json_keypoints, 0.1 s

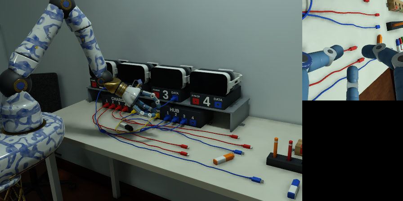R 468 -313 139, 37 -73 -57, -63 -65 41, 30, tips 0 -23 147, 20 12 146, -20 11 147. Base. Camera -526 -1036 612, 76 56 -33, 58 -81 -6
{"arm": {"points": [423.5, -225.9, 208.1, 484.4, -296.9, 128.9, 452.5, -329.7, 149.7], "thumb": [0.0, -23.2, 146.6], "index": [20.3, 11.5, 146.3], "middle": [-19.8, 11.3, 146.6]}, "base": [0.0, 0.0, 0.000]}

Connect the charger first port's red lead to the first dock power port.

{"arm": {"points": [420.6, -258.7, 180.9, 473.9, -335.6, 101.7, 438.6, -365.0, 122.5], "thumb": [0.0, -23.3, 146.6], "index": [20.4, 11.6, 146.2], "middle": [-20.5, 11.2, 146.5]}}
